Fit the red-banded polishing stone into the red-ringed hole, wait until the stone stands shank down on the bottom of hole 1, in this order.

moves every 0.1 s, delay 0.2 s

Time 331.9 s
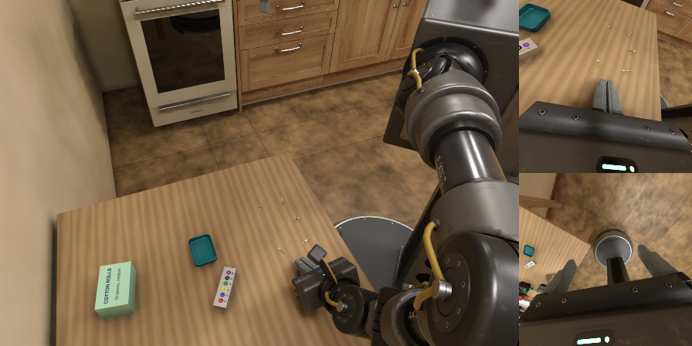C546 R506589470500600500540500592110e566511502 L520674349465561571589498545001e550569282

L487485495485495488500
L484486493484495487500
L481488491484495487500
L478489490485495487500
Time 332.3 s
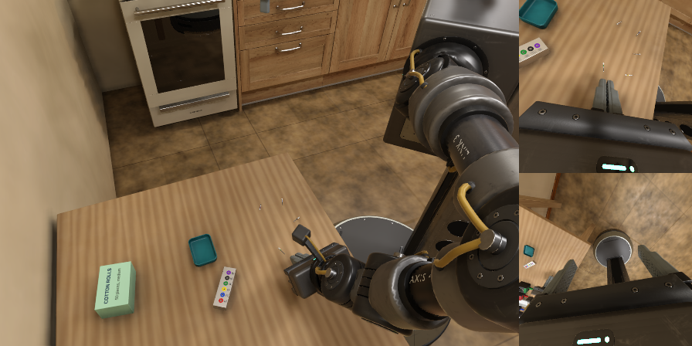C546 R506589470500600500540500592110e566511502 L516669348470575559586494551001e553560284

L475490489485494488500
L474491488484494488500
L473492488484494488500
L472493487484494487500
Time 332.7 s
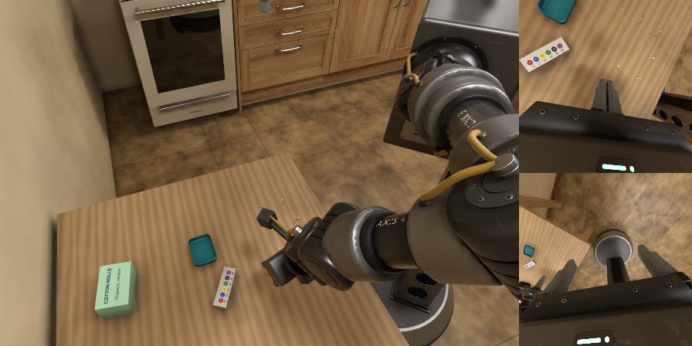C546 R506589470500600500540500592110e566511502 L507664343482591538580490560001e545552288

L471495487485494487500
L472497487485495487500
L472498487485495488500
L474499487485495488500e457519518
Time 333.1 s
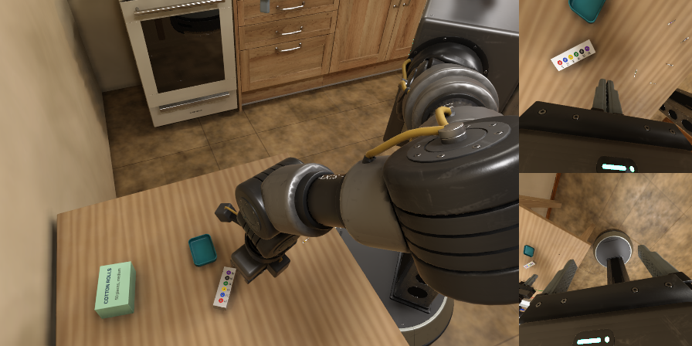C546 R506589470500600500540500592110e566511502 L498662338495598520574490567001e535553291

L477500488485494488500e456508526
L479502490485494488500
L480504491485495488500
L482506492485495488500
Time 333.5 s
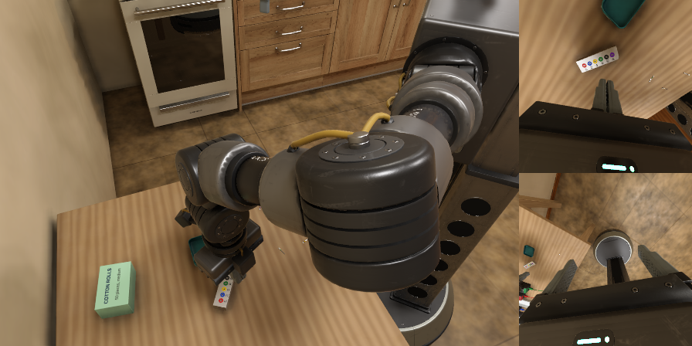C546 R506589470500600500540500592110e566511502 L487662332513599499566492575001e514558301

L484507493485495488500
L488509494485495488500
L492510495486495489500
L496508497489496491500
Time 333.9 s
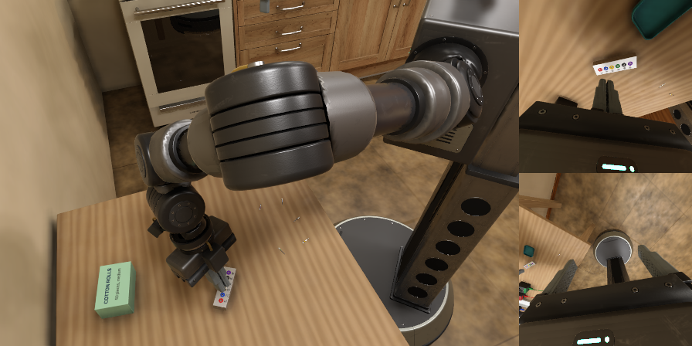C546 R506589471500600500540500592110e566511502 L481664329529594484560496580001e500555317

L498506499493497494500
L500503500496499497500
hold
hold
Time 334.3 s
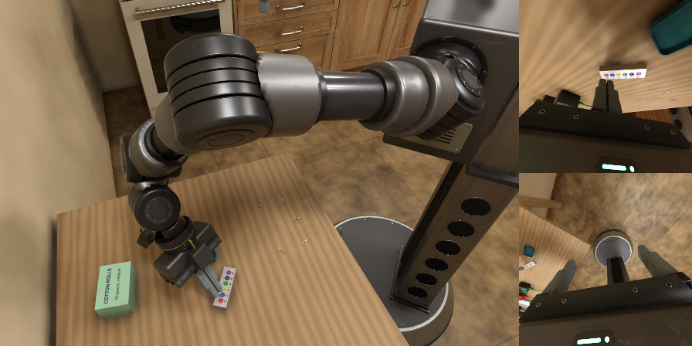C546 R506589470500600500540500592110e566511502 L479667328542586472555500584001e488559332

hold
L500502500
L500504499
L500506499
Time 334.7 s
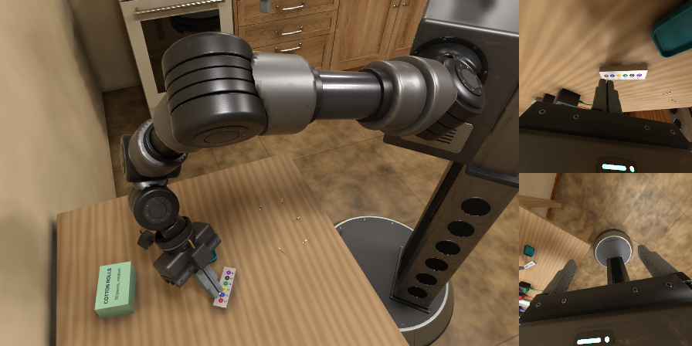C546 R506589470500600500540500592110e566511502 L479667328543586471555501584001e488560334

L500505500
hold
hold
hold
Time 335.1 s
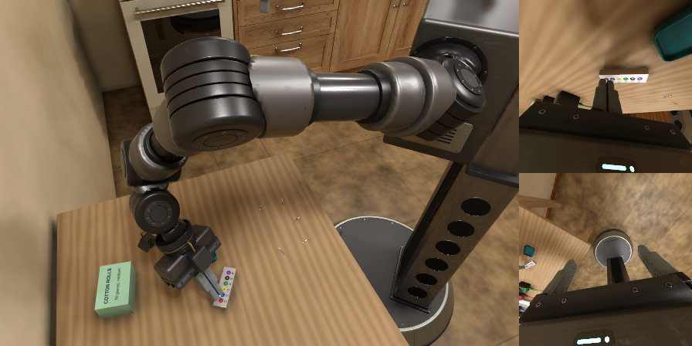C546 R506589470500600500540500592110e566511502 L479669328543586471555501584001e487561334

L501500500
L501501500
hold
L500502500
hold
L500502500
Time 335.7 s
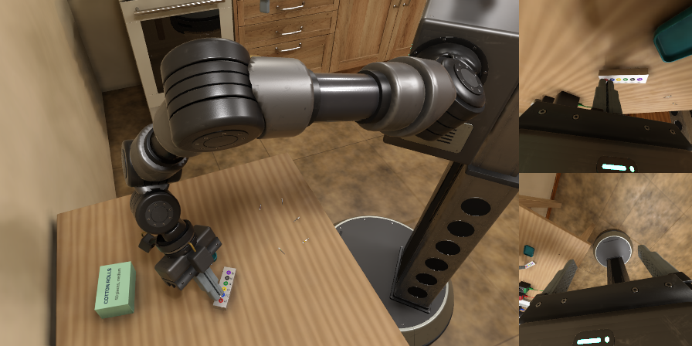C546 R506589470500600500540500592110e566511502 L479670328543586471555501584001e487562334

hold
L500502500
L500503500
L500503500
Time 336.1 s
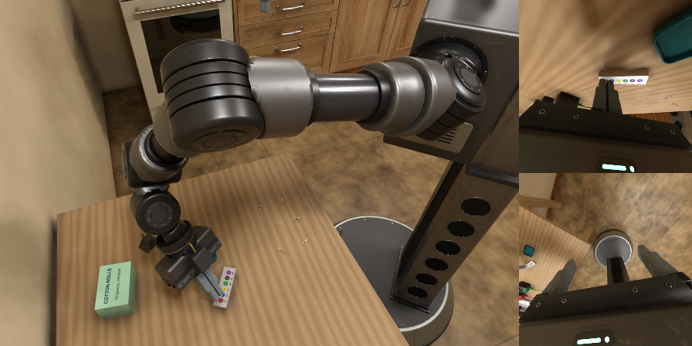C546 R506589470500600500540500592110e566511502 L479670328543586471555501584001e487562334

L501502500
L501502501
hold
L500501500
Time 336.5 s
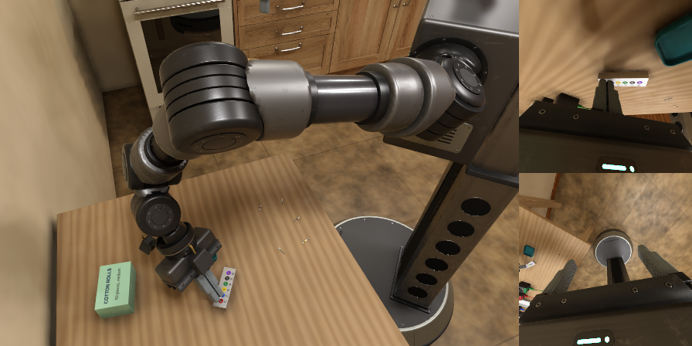C546 R506589470500600500540500592110e566511502 L479671328543586471555501584001e487563334

hold
L500500500
hold
L500500500500500500514
L500500500500500500513
hold
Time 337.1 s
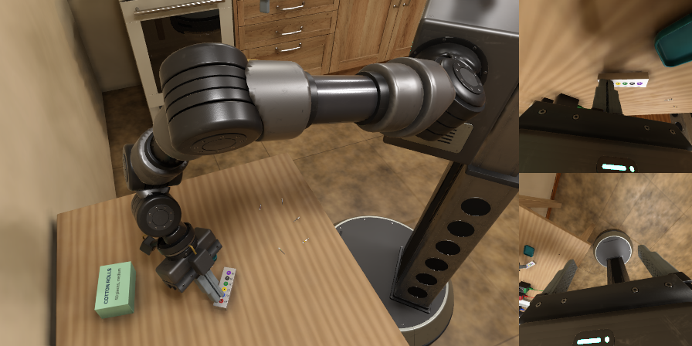C546 R506589470500600500540500592110e566511502 L479672328543586471555501584001e486563334

hold
L500498500500500500526
L499492501
L497484503500500500540
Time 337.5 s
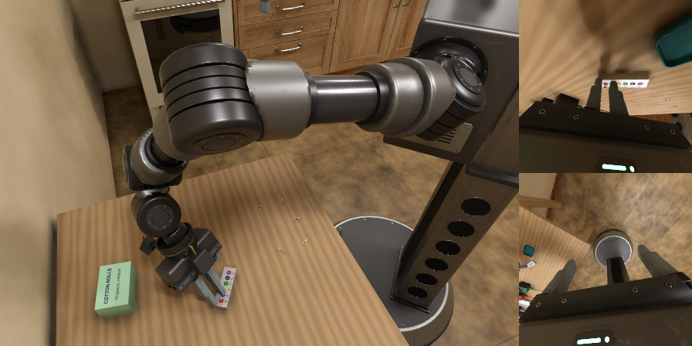C546 R506589470500600500540500592110e566511502 L479672328543586471555501584014e486563334

L495475504500500500540
L494469505500500500540
L493467505500500500532
L493467506
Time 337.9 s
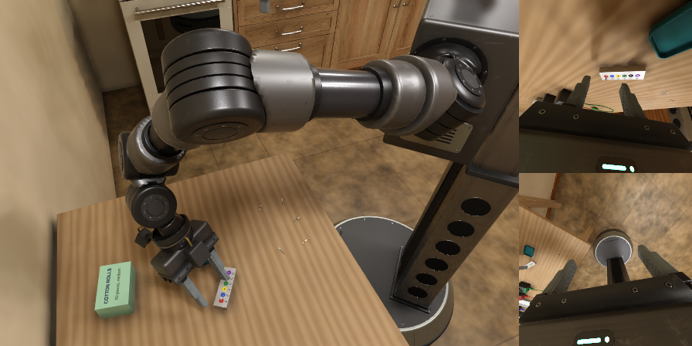C546 R506589470500600500540500592110e566511502 L478665329543586471555501584060e487559334

L493471505
L495477504
L497487502
L499494501
